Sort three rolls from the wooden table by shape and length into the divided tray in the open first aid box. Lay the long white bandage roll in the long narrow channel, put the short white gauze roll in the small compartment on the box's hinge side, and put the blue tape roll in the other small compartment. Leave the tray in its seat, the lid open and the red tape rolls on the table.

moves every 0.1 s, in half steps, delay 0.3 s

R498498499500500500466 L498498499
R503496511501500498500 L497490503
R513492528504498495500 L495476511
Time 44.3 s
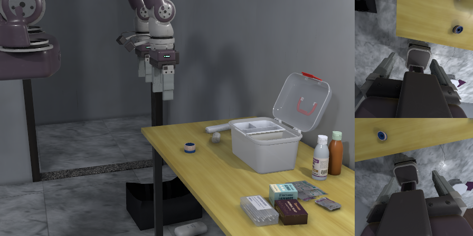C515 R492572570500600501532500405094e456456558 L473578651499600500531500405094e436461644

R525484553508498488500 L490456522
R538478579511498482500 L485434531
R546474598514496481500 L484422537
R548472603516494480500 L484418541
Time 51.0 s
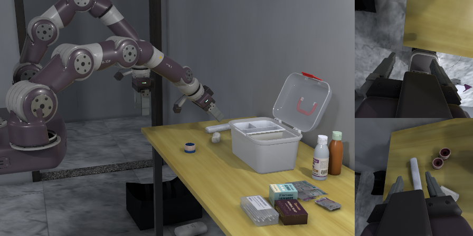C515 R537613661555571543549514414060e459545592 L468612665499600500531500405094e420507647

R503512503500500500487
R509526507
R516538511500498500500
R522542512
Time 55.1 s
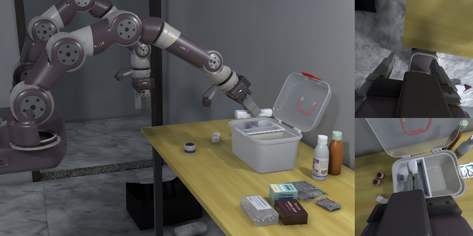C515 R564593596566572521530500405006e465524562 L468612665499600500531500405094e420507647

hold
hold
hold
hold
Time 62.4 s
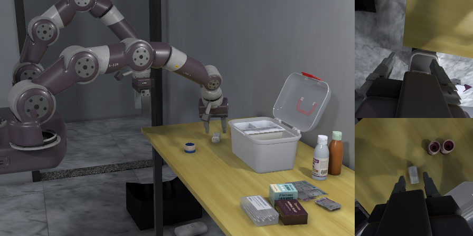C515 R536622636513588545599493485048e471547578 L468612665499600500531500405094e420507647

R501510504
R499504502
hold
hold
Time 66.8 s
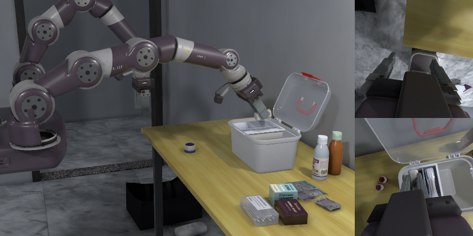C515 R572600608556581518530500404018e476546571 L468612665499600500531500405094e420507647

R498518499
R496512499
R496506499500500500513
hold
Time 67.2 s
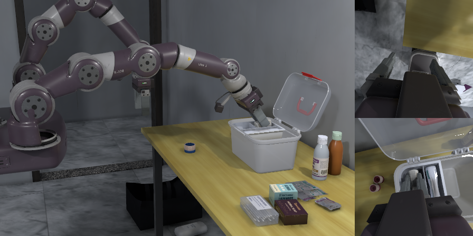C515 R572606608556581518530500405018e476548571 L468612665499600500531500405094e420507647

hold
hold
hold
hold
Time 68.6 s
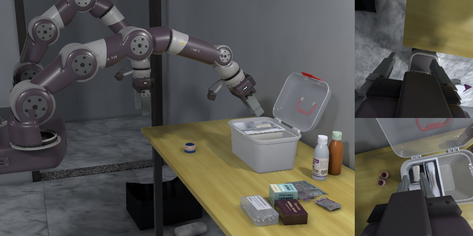C515 R561595608555582517530500405055e466528570 L468612665499600500531500405094e420507647

R385522502496500513500
R389532503496500513500
R397544505496500513500
R403554504497500512500
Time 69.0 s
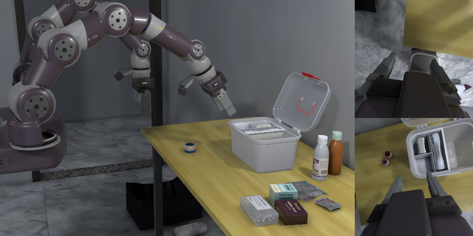C515 R536596610550585515530500404066e452516569 L468612665499600500531500405094e420507647

R418556502497500510500
R437552501497500510500
R456538500498500508500
R473522501
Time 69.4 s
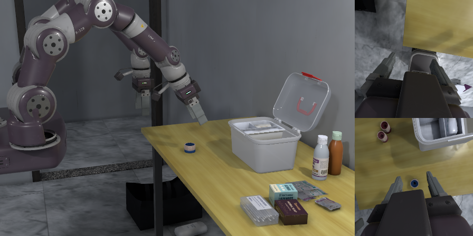C515 R515606611543589513529500404066e445514570 L468612665499600500531500405094e420507647

R486510498499500502500
hold
hold
hold
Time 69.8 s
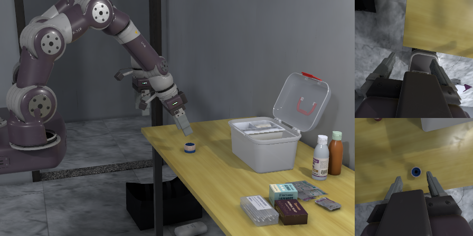C515 R508613611540591512529500404066e444515571 L468612665499600500531500405094e420507647

hold
R503510497500500500491
R507526496
R514540495
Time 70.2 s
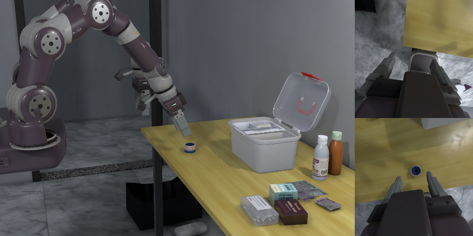C515 R507613611539591512529500404066e444515572 L468612665499600500531500405094e420507647

R516544496
R515540498
R512530501
R508520502
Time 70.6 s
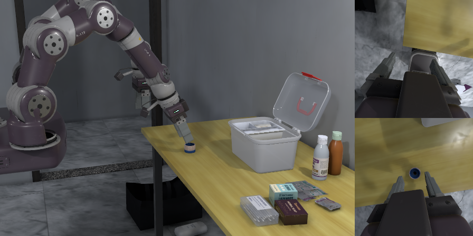C515 R510621611539591512529500404057e448520573 L468612665499600500531500405094e420507647

R504512501
hold
hold
hold
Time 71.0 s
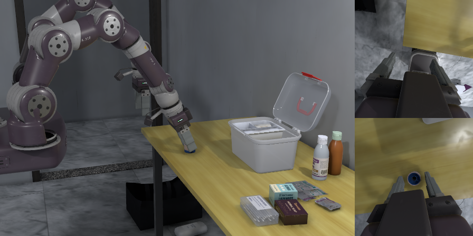C515 R512626611539591512529500404057e451524575 L468612665499600500531500405094e420507647

R500498500500500500460
R500498500500500500460
R498498499500500500460
R499498498500500500490
R499498498500500500490
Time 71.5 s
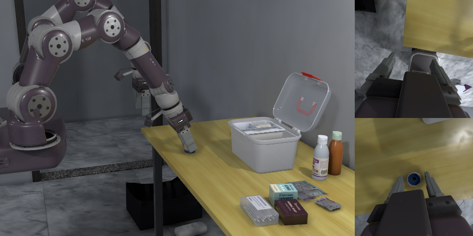C515 R513626611539591512529500404036e451524575 L468612665499600500531500405094e420507647

R498498499500500500490
R498498499
hold
hold
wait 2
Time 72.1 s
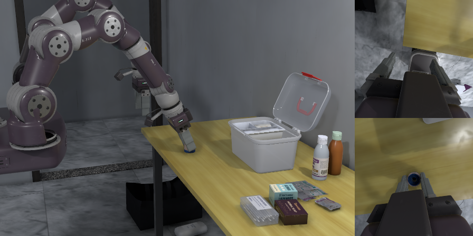C515 R512626611539591512529500404035e451524575 L468612665499600500531500405094e420507647

R496480499
R499458498
R519434493
R542420489501500498500
R563416488
R576420488501500498500
R584420488501500496500
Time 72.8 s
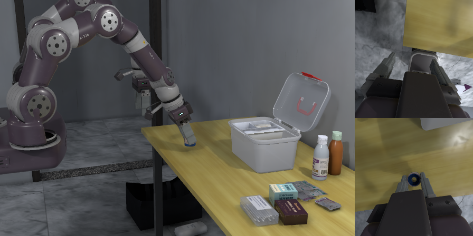C515 R515616610539591512529500404035e450518572 L468612665499600500531500405094e420507647

R585426486
R591438486501500496500
R597456485502500494500
R591482486
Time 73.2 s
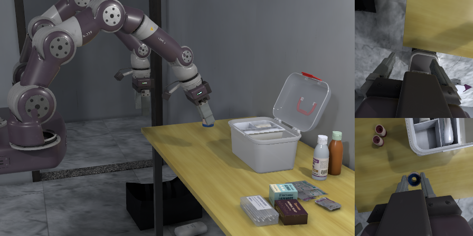C515 R532599608540591513530500405035e455517569 L468612665499600500531500405094e420507647

R574504487
R550512491501500496500
R528510495
R513504497
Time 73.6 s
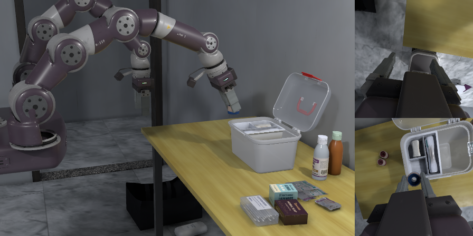C515 R549592605541590514530500405035e464524568 L468612665499600500531500405094e420507647

hold
R500502500501500498500
hold
hold
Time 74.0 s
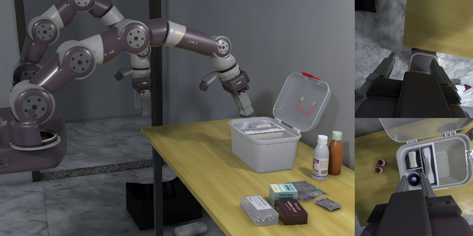C515 R557594604543589514530500405035e469531569 L468612665499600500531500405094e420507647

hold
hold
R496512499499500504500
R496526499498500508500
R498536499496500505500
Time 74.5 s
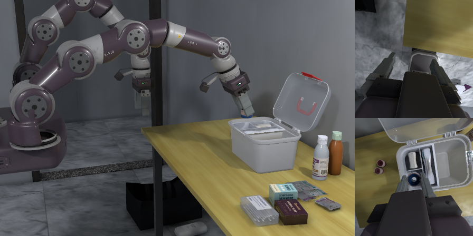C515 R557594604543589514530500405035e469531569 L468612665499600500531500405094e420507647

R498536501497500503500
R498534501
R498530499
R499524498
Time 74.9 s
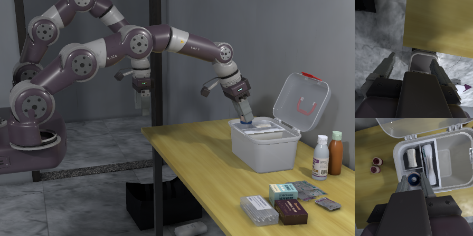C515 R557601604539591512530500405035e472536570 L468612665499600500531500405094e420507647

R497520497
R496512499
R498506499500500500515
hold
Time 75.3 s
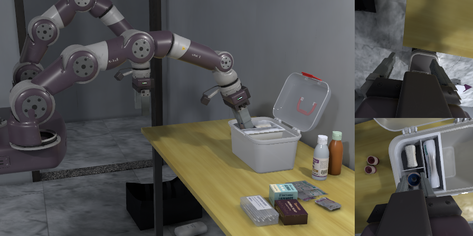C515 R557608604539591512530500405035e472538570 L468612665499600500531500405094e420507647

R498500499500500500493
hold
hold
hold
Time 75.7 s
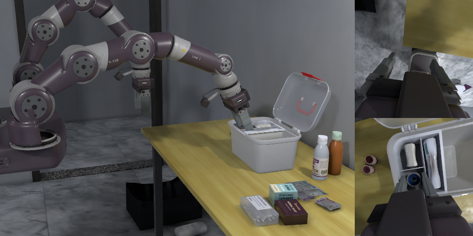C515 R557608604539591512530499405036e473539570 L468612665499600500531500405094e420507647

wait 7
R498498499500500500505
hold
hold
hold
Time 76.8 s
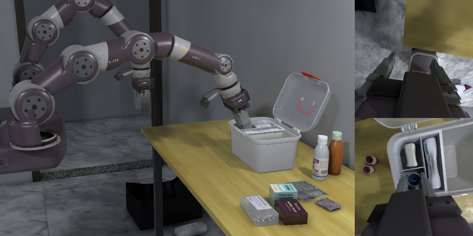C515 R557608604539591512530500405036e473539570 L468612665499600500531500405094e420507647

R499498498500500500497
hold
hold
R498498499
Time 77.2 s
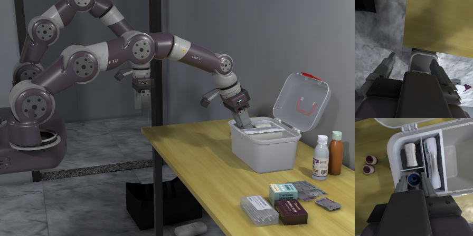C515 R557608604539591512530500405040e473539570 L468612665499600500531500405094e420507647

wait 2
R498494499
R498490499
R498488499
hold
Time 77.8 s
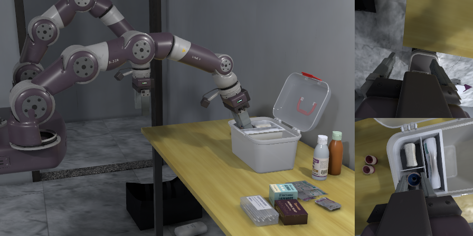C515 R557609604539591512530500405037e473539570 L468612665499600500531500405094e420507647

hold
hold
R499482498
R497462497
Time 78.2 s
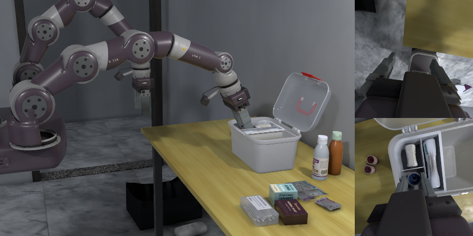C515 R557607604539591512530500405037e472538570 L468612665499600500531500405094e420507647

R484442491502500499500
R467436483
R437448466498500506500
R408468452496500513540
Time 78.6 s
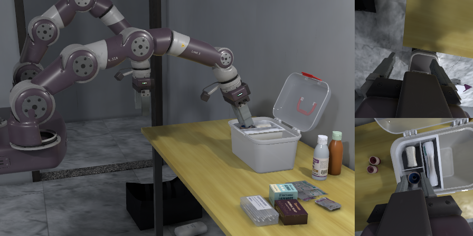C515 R556602604539591512530500405037e472536570 L468612665499600500531500405094e420507647

R395476446495498517540
R396476447495498519540
R408478452495500517517
R422482458496500515500
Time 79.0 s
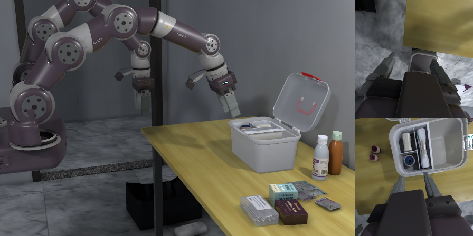C515 R542593596535593512531501405067e462520565 L468612665499600500531500405094e420507647

R446486471497500512500
R465490482498500508500
R482496491
hold
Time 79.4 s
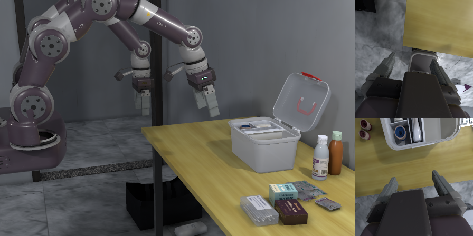C515 R523588587525596510531501405094e448507558 L468612665499600500531500405094e420507647

hold
hold
hold
hold
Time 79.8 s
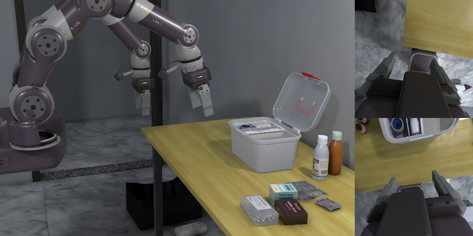C515 R521588586523597509531501405094e447507557 L468612665499600500531500405094e420507647

hold
hold
hold
hold
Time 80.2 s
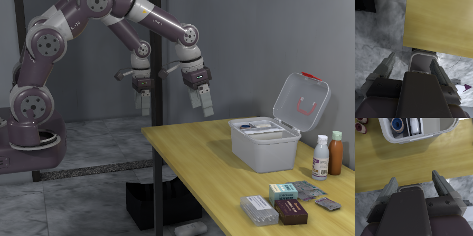C515 R521588586523597509531501405094e447507557 L468612665499600500531500405094e420507647

hold
hold
hold
hold
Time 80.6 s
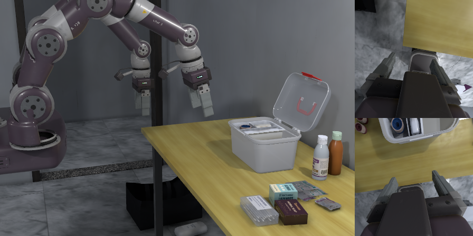C515 R521588586523597509531501405094e447507557 L468612665499600500531500405094e420507647

done
